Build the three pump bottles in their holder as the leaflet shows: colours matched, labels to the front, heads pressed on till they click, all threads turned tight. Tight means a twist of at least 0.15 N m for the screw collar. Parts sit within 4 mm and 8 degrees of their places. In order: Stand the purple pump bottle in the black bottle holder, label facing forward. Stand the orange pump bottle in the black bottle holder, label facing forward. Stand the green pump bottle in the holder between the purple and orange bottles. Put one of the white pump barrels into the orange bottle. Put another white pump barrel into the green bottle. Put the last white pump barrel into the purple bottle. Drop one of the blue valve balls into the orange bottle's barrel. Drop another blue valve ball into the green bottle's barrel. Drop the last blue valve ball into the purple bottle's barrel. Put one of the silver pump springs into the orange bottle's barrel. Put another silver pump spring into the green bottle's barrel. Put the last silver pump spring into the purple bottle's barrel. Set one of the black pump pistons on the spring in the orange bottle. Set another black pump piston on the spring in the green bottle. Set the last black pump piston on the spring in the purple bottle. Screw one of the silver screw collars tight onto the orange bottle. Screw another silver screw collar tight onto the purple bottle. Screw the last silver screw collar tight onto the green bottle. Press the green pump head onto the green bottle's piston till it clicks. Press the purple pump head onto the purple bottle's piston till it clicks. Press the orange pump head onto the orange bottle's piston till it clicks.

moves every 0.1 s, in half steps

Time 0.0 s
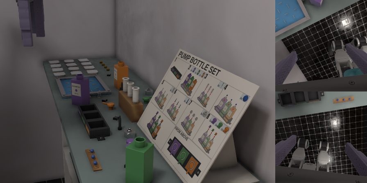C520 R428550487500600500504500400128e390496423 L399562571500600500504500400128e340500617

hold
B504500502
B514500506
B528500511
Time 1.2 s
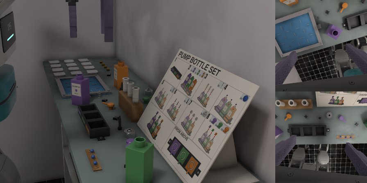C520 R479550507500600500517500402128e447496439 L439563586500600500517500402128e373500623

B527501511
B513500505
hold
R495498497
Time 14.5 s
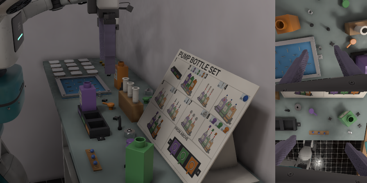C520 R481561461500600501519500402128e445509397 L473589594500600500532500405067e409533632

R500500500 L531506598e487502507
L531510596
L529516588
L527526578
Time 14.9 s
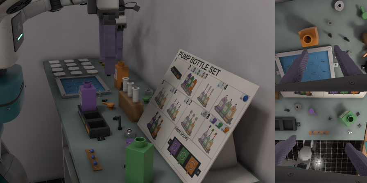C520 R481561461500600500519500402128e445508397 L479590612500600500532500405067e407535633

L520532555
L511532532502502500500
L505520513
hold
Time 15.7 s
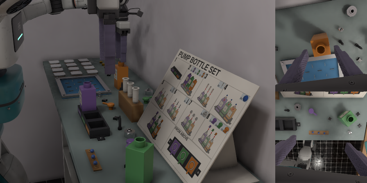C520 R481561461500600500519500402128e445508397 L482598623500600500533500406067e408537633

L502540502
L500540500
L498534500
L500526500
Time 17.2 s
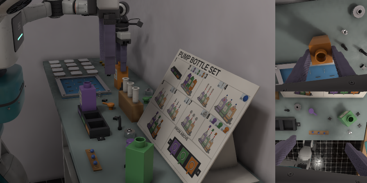C520 R481561461500600500519500402128e445508397 L482609623500600500536500407051e408541633

L499466494
L499434486
L496416464e503464493
L492414444500500500500
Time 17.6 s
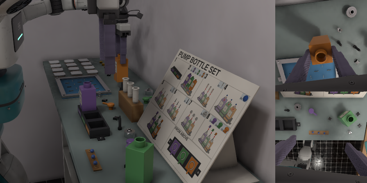C520 R481561461500600500519500402128e445508397 L482599621500600500536500407051e408537633

L490422426
L490434414
L488446406498502500500
L487454402
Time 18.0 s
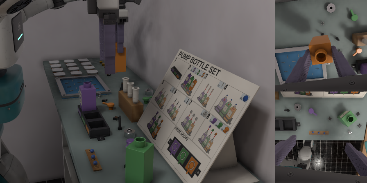C520 R481561461500600500519500402128e445508397 L480583604500600501536501407051e412530630

L487462399
L486470395e531470471
L488474394500502500500
L488480394
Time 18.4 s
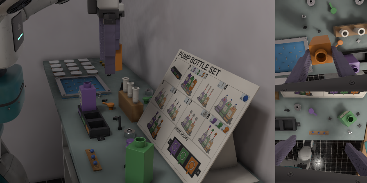C520 R481561461500600500519500402128e445508397 L477574579500600501535501406051e419524623

L487486392498502500500
L485490391
L487494390e542478446
L487500392e540476440
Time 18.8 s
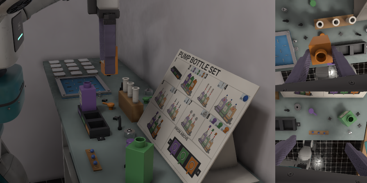C520 R481561461500600500519500402128e445508397 L474572554500600501534500406051e429519612

L485508393498502500500e540480436
L487512392
L488520394
L486528397
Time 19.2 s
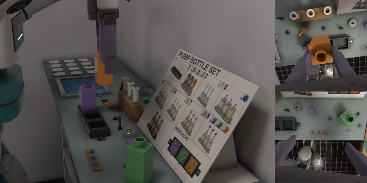C520 R481561461500600500519500402128e445508397 L471574534500600500534500406051e438516597

L487540401500502500500
L488552406
L492566422
L493574440e521526457
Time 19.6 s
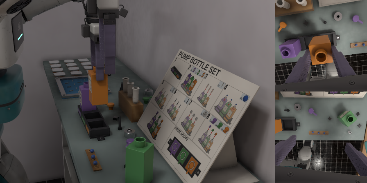C520 R481561461500600500519500402128e445508397 L469584512500600501533501406051e445520581

L497568466e513524477
L497552486
L499530496
L500516500
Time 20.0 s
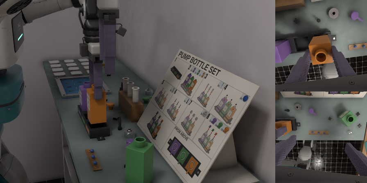C520 R481561461500600500519500402128e445509397 L468598505500600500533500406051e448524577

hold
hold
hold
hold
L500504500500502500500
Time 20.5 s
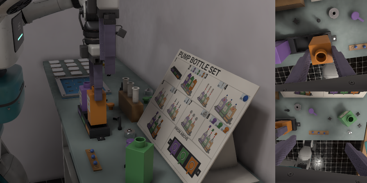C520 R481561461500600500519500402128e445509397 L468599506500600500533500405051e448525578

L500510500
L500514498500502500500
L498516498
hold
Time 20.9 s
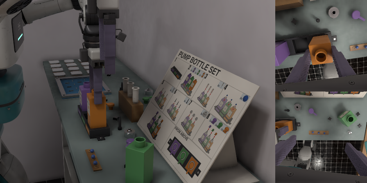C520 R481561461500600500519500402128e445509397 L468601505500600500531500405051e448526577

hold
hold
L500512500
L500522500
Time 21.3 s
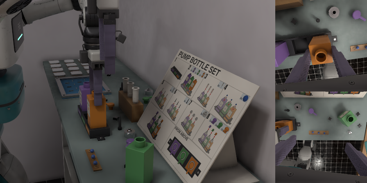C520 R481561461500600500519500402128e445509397 L468604505500600500531500405051e449527577

L500524500
L500520500500500500510
L500512500500500500508
hold
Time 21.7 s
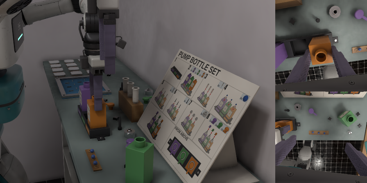C520 R481561461500600500519500402128e445509397 L468607506500600500531500405051e449529577

hold
hold
hold
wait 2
R511502485500522500500 L500472500
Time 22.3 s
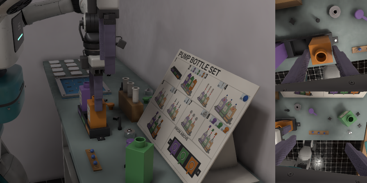C520 R481561461500600500519500402128e445509397 L468607506500600500531500405059e449529577

R524504470500546500482 L498440502500498500500
R529514465500556500500e491504488 L488422513500488500500
R527524466500560500467e491504488 L476420530500476500500
R526528468500564500500e493508487 L459432550500466500500
